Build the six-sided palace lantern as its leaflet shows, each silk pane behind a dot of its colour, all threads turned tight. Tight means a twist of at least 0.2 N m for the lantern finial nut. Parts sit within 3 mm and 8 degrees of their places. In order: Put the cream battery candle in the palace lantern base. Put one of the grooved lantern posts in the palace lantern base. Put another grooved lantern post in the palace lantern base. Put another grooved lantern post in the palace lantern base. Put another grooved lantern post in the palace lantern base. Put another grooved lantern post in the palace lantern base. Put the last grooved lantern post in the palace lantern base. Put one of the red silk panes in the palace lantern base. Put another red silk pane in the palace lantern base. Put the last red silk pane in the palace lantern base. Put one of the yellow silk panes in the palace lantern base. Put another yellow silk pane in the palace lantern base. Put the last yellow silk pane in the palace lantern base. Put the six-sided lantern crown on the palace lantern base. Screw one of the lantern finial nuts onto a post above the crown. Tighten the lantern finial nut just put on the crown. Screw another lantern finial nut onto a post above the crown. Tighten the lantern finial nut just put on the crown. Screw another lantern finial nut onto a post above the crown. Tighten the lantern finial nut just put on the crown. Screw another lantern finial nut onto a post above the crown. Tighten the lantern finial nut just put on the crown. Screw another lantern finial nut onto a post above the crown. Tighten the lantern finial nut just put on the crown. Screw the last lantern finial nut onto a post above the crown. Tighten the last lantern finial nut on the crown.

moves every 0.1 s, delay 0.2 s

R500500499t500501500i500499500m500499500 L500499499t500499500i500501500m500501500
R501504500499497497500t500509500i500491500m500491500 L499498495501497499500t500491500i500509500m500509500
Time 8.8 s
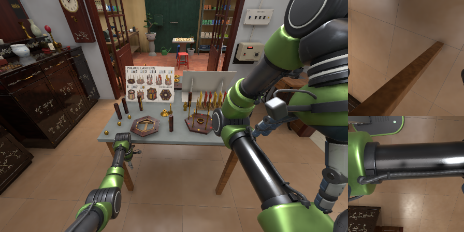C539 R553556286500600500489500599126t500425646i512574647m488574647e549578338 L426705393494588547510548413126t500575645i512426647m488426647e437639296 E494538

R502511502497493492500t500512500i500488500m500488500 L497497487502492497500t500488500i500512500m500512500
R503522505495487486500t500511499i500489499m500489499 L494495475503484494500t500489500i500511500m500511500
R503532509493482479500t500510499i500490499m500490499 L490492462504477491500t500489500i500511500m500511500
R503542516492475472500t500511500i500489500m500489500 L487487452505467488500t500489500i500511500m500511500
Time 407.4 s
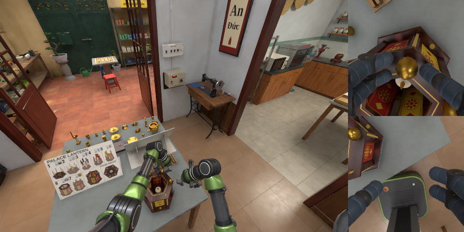C539 R520687337500599517600500502053t500464645i512535646m488534646e553664249 L480715372484599498599516505031t500524645i512477646m488476647e455646287 E494538

hold
hold
hold
L501499499t500496500i500505500m500506499
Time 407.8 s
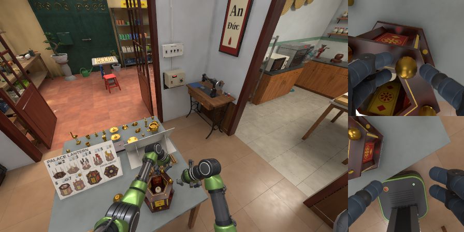C538 R520687337500599517600500502053t500464645i512535646m488534646e553664249 L480715372486599496595514526031t500524645i512477646m488476647e454647286 E494538

hold
L501499499501500500500t500496500i500505500m500505500
Lt500496500i500505500m500504500
L500500499t500496500i500505500m500501500
Lt500496500i500505500m500499500
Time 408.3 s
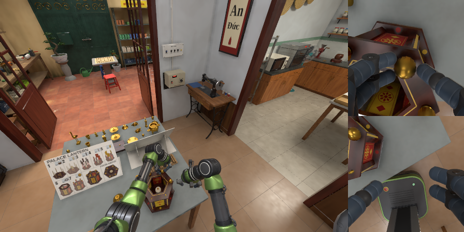C539 R520687337500599517600500502053t500464645i512535646m488534646e553664249 L481715372486599496596514526022t500521645i512481647m488481646e455647285 E494538

Lt500496499i500504499m500505499
L500500499500502500500t500485494i500512495m500514495
L500500498500512499500t500479490i500517493m500519493
L501500498500524499500i500516493
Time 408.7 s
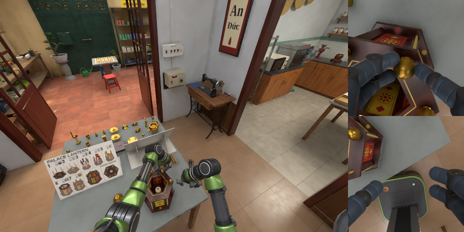C538 R520687337500599517600500502053t500464645i512535646m488534646e553664249 L481715373486599497596514526018t500518645i512484647m488482647e455647285 E494538

L500499497500540499500i500517493m500519493
L500499497500553500500
L500499497500560500500
L500499497500563500500t500479490m500519492
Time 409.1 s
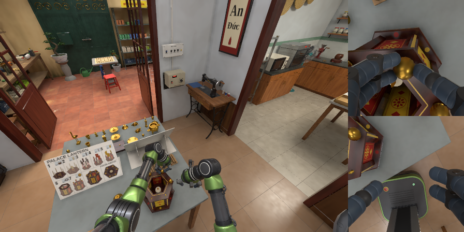C539 R520687337500599517600500502053t500464645i512535646m488534646e553664249 L481715372486599503598514485015t500516644i512486646m488483646e455645289 E494538

L499499497500563500500t500476488i500519491m500522491
L499499497500563500500t500474486i500521490m500524489
L498499497499563500500t500473485i500522489m500525489
L498499498499563500500
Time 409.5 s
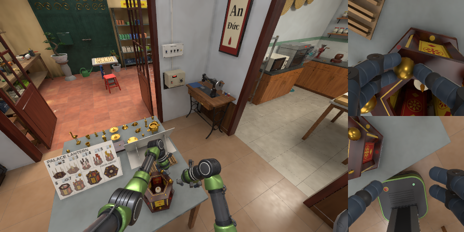C538 R520687337500599517600500502053t500464645i512535646m488534646e553664249 L481715372492599512561515422014t500516644i512486646m488483646e457638296 E494538

L498499498500564500500
L498499498500564500500
L498501499500564500500
L498502500500563501500
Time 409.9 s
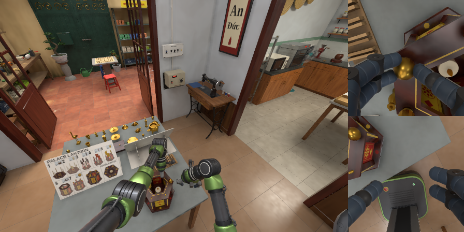C538 R520687337500599517600500502053t500464645i512535646m488534646e553664249 L480715371503599514490514402014t500516644i512486646m488483646e461634300 E494538

L498504500501564501500
L498506500501562501500
L498506500501553501500
L499505500501543501500
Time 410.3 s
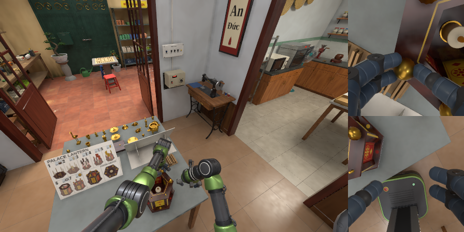C538 R520687337500599517600500502053t500464645i512535646m488534646e553664250 L480716372511599510431515429014t500516644i512487646m488483646e463634299 E494538

L499505500501535501500
L500505500501532500500
L500505500501531500500
L500505500501531500500
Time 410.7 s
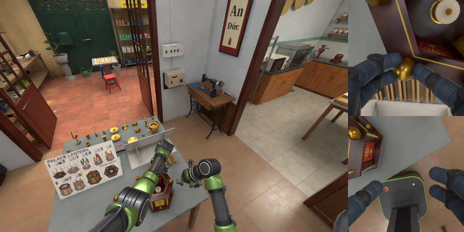C538 R520687337500599517600500502053t500464645i512535646m488534646e553664250 L479716372514599503404514477014t500516643i512487645m488483646e463639294 E494538

L500505500501531500500
L500505500501531500500
L501505500501531500500
L501505500501531500500t500474487m500526488
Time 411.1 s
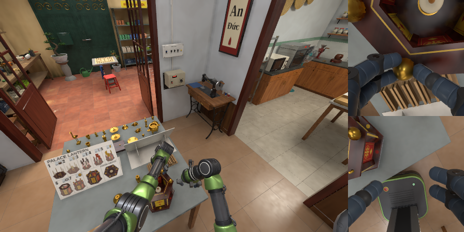C538 R520687337500599517600500502053t500464645i512535646m488534646e553664250 L479716372515599497402515514014t500515643i512487645m488483646e462643290 E494538

L501505500501531500500
L501504500501529500500
L501502500501520500500
L501500499501511500500
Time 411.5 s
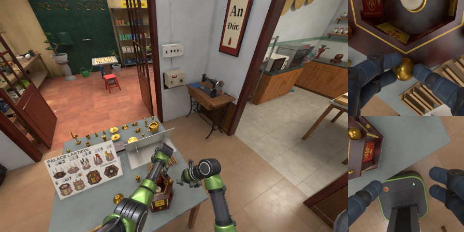C538 R520687337500599517600500502053t500464645i512535646m488534646e553664250 L479716373513599493412515545014t500516643i512487645m488483646e462645288 E494538

L501499499
hold
hold
hold
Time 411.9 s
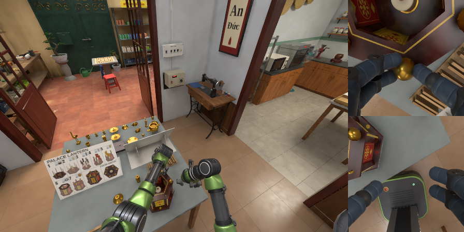C539 R520687337500599517600500502053t500464645i512535646m488534646e553664249 L479715372512599491419514556014t500516643i512487645m488483646e461646285 E494538

L501503500501510500500
L501505500501521500500
L501505500501530500500
L501505500501532500500
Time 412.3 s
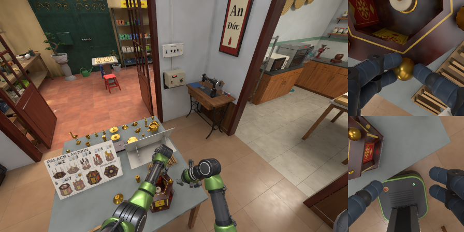C538 R520687337500599517600500502053t500464645i512535646m488534646e553664249 L479716372510599491425514564014t500516644i512487645m488483646e461647284 E494538

L501505500501533500500
L501505500501533500500
L501505500501533500500
L501504500501531500500
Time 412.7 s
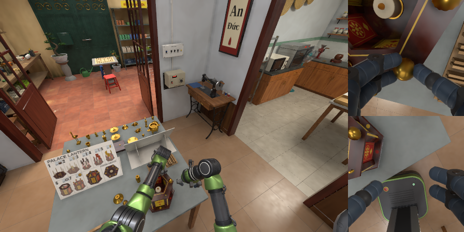C538 R520687337500599517600500502053t500464645i512535646m488534646e553664250 L479716373506599488455514588014t500516643i512487645m488483646e459649282 E494538

L501502499500521499500
L501500499500511499500
L500499499
hold
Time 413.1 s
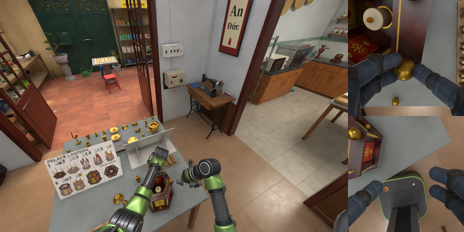C538 R520687338500599517600500502053t500464645i512535646m488534646e553664250 L480716373503599487480514597014t500516644i512486645m488483646e458650281 E494538

hold
hold
L501501499501508500500
L501503499501515500500
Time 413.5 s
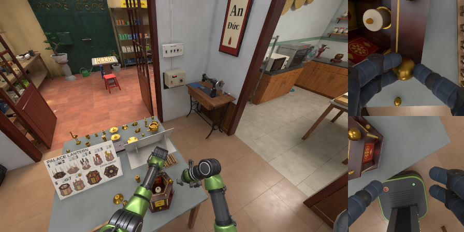C539 R520687337500599517600500502053t500464645i512535646m488534646e553664249 L479716373503599486482514597014t500516644i512486645m488483646e458650280 E494538

L501504500501521500500
L501504499500521500500
L501502499500516500500
L500499499
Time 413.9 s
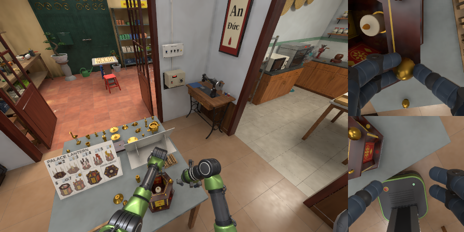C538 R520687337500599517600500502053t500464645i512535646m488534646e553664250 L480716373500599487498513599014t500516643i512486646m488483646e457651280 E494538

hold
hold
hold
hold
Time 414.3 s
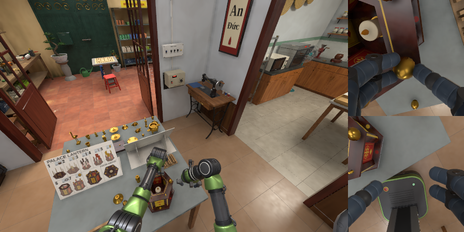C538 R520687337500599517600500502053t500464645i512535646m488534646e553664249 L480716373499599487508513599014t500516644i512485646m488484646e457651279 E494538

L499499499500499500500t500480492i500519493m500519492
L500499499500495500500t500493498i500507498m500507498
L499499499500485500500t500501500i500499500m500499500
L498499499500475500500t500502500i500498500m500498500
L497500498499463499500t500503500i500497500m500497500
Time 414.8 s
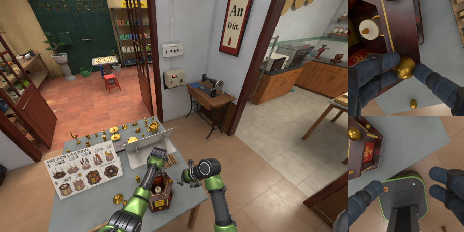C538 R520687337500599517600500502053t500464645i512535646m488534646e553664249 L480715373500599487501513599017t500517644i512484646m488483646e457651279 E494538

L497499498499454500500i500497500m500497500
L498499498500448500500t500502499
L499497499500446501500
L499498498500446500500t500501501i500497500m500498500
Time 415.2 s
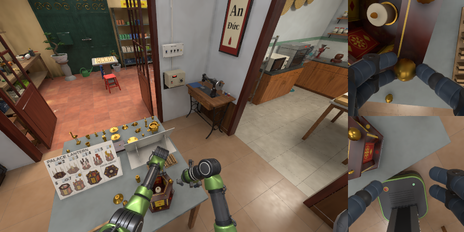C539 R520687337500599517600500502053t500464645i512535646m488534646e553664249 L479715372507599487453515587023t500520644i512481646m488479647e459649281 E494538

L498498498500449500500t500502501i500497500
L498499498500464501500t500503501m500498500
L499499498500482501500t500502501i500498500
Lt500502501
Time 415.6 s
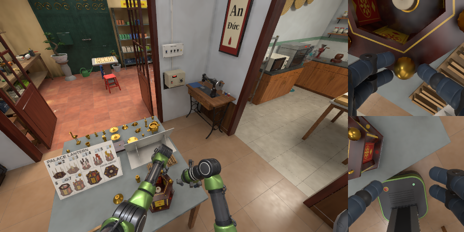C539 R520687337500599517600500502053t500464645i512535646m488534646e553664249 L479715372513599493414515550027t500522645i512478646m488478647e461647285 E494538

L500499499
hold
Lt500496500i500504500m500504500
L500499498t500495500i500505500m500505500
Lt500495500m500505500
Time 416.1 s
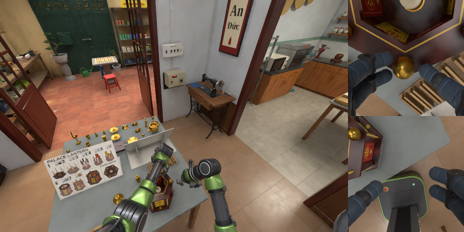C539 R520687337500599517600500502053t500464645i512535646m488534646e553664249 L479715372513599494410514542029t500524646i512477646m488478647e461645286 E494538

Lt500495500i500505500m500505500
Lt500495500i500505500m500501500
Lt500499500i500505500
Li500502500m500499500
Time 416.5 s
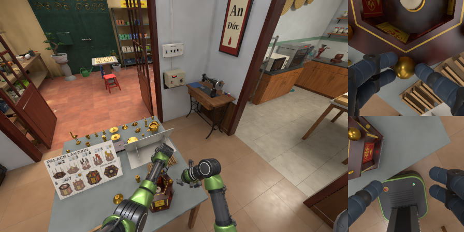C539 R520687337500599517600500502053t500464645i512535646m488534646e553664249 L479715372513599494410514542019t500518646i512484647m488481647e461646286 E494538

Lt500488495i500508497m500511496
Lt500478490i500515494m500518493
Lt500477489i500516493m500519493
L500499499
Lt500476488i500517492m500521491
L500499499500501500500t500473485i500520490m500524489
L500502500500509500500t500471484i500521490m500525489
L501505500500519500500
L501506500501526500500
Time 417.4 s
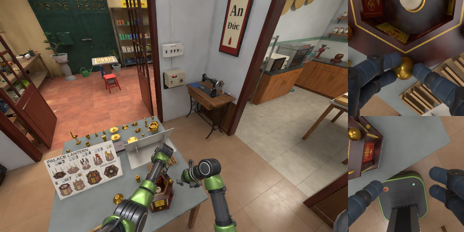C539 R520687337500599517600500502053t500464645i512535646m488534646e553664249 L479715372513599494410514542014t500515644i512487645m488483646e461646286 E494538

L501506500501528500500
L501505500500523500500
L501505500500517500500
L501505499500512500500
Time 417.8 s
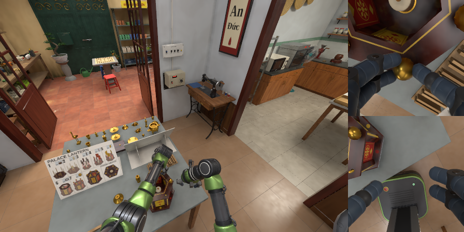C538 R520687338500599517600500502053t500464645i512535646m488534646e553664250 L479716373511599491423514563013t500515644i512486645m488483646e461647285 E494538

L500500500500496500500
L500500499t500473486i500522490
hold
hold
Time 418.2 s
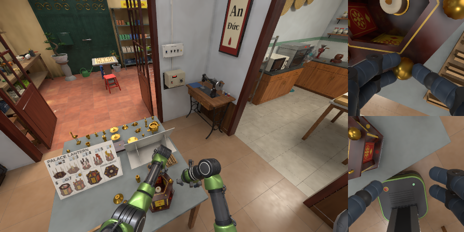C538 R520687338500599517600500502053t500464645i512535646m488534646e553664250 L479715373510599490432514572013t500514644i512486645m488483646e460648284 E494538

hold
L500499499500500500500
hold
hold
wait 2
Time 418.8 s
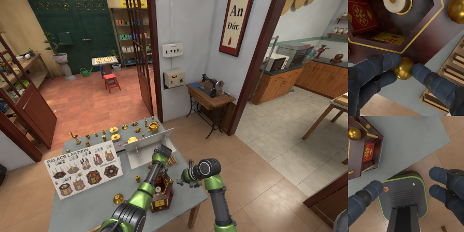C538 R520687337500599517600500502053t500464645i512535646m488534646e553664249 L479715373511599490428515568013t500515644i512486645m488483646e460647284 E494538

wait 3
R500493499 Lt500480491i500516494m500518494
R500484499 Lt500494498i500505499m500505499
R499475499 Lt500501500i500499500m500499500
R499471499 L500497500501500500500t500502500i500498500m500498500
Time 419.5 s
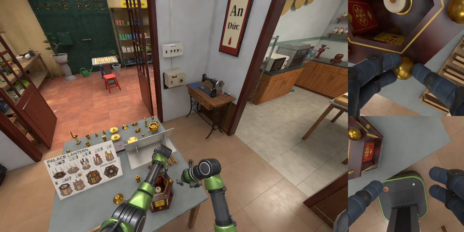C538 R520686337500599517600500502053t500464645i512535646m488534646e553664250 L479715373511599490428515568014t500515644i512486646m488483646e460647284 E494538

R499473499 L500491500t500503500i500497500m500497500
R500479499 L500482499t500504500i500495500m500496500
R500487499 L500471498t500508500i500492500m500494500
L500461498
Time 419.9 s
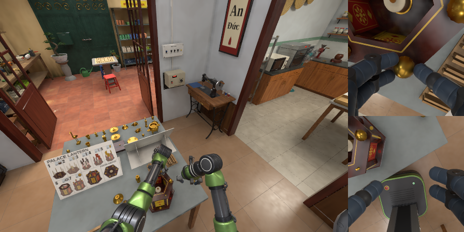C538 R520678337500599517600500502053t500464645i512535646m488534646e552664253 L479714373511599490428515568019t500518645i512483646m488480646e460648284 E494538

L500450498t500505501
L500442499t500503501
L500441499i500499500
L500445499
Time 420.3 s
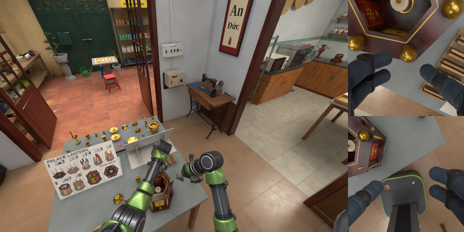C539 R520675337500599517600500502053t500464645i512535646m488534646e552664255 L479702372511599491428514568033t500525645i512476646m488475646e460648283 E494538

L499457498
L499468499
L499482499
hold
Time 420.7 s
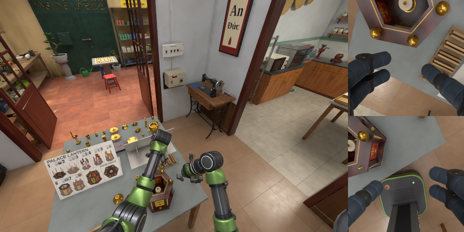C539 R520675337500599517600500502053t500464645i512535646m488534646e552664255 L479683372511599491428514568035t500527646i512475646m488474646e461646285 E494538

L500498498
hold
hold
hold
hold
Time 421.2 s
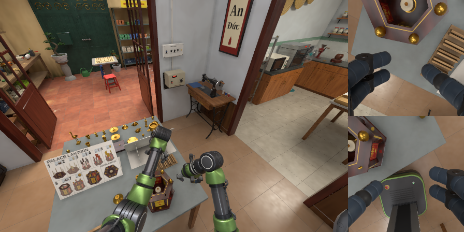C539 R520675337500599517600500502053t500464645i512535646m488534646e552664255 L479679372511599490428514568035t500527646i512475646m488474646e461645286 E494538

B500498501
B501493505
B503485511
B506476517
B507468522
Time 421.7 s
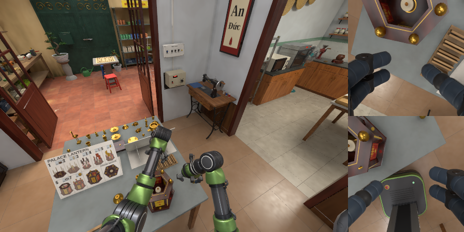C538 R521675337500599517600499502053t500464645i512535646m488534646e552664255 L480679372511599490428515568035t500527646i512475646m488474646e462646287 E494538

B509461527
B510454531
B512448536
B513444539
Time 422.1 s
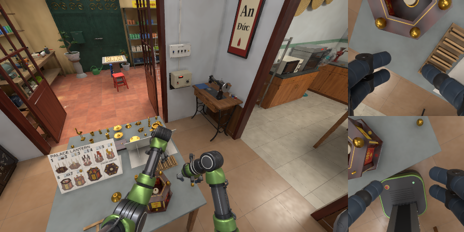C538 R521675337500599517600500502053t500464645i512535646m488534646e551664254 L480679373511599490428515568035t500527646i512475646m488474646e460645286 E494538

L500499499 B514441542
B515438544
B516436545
B516436545
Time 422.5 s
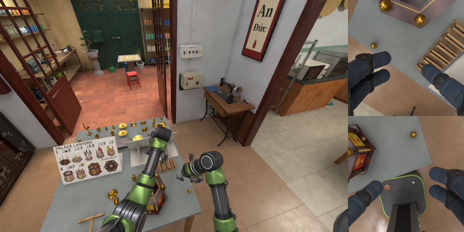C538 R520675337500599517600500502053t500464645i512535646m488534646e549664254 L479679373511599490428514568035t500527646i512475646m488474646e459645287 E494538

B515437545
B515438544
B514440542
B513444539
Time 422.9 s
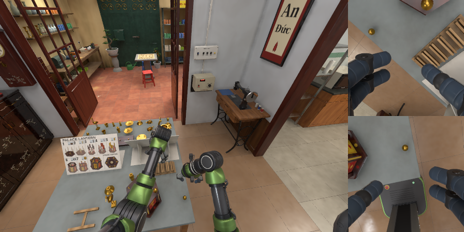C539 R520675337500599517600500502053t500464645i512535646m488534646e548664253 L479679372511599490428514568035t500527646i512475646m488474646e458645286 E494538

B512449536
B510455532
B509461527
B507468522
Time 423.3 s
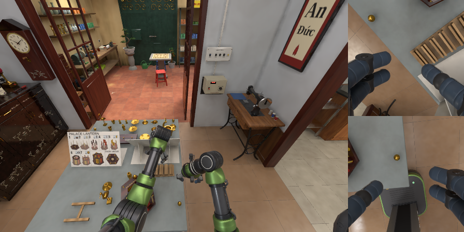C539 R520675337500599517600500502053t500464645i512535646m488534646e549664254 L479679372511599490428514568035t500527646i512475646m488474646e458645286 E494538

B505475517
B503484512
B502492506
B501495504
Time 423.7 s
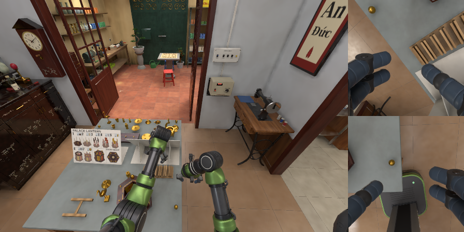C539 R519675337500599517600500502053t500464645i512535646m488534646e550664254 L478679372511599490428514568035t500527646i512475646m488474646e459646286 E494538

B501491508
B502483516
B503474524
L505500500500500501500 B504466531
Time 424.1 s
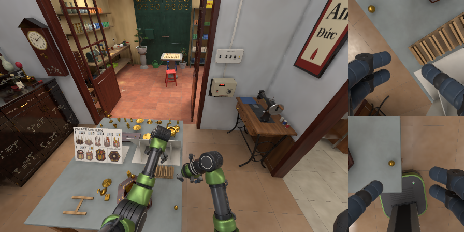C538 R521675337500599517600499502053t500464645i512535646m488534646e554664255 L480679373511599490428515568035t500527646i512475646m488474646e463646287 E494538

L506499500 B506459537
B507452543
B508447548
B509443553
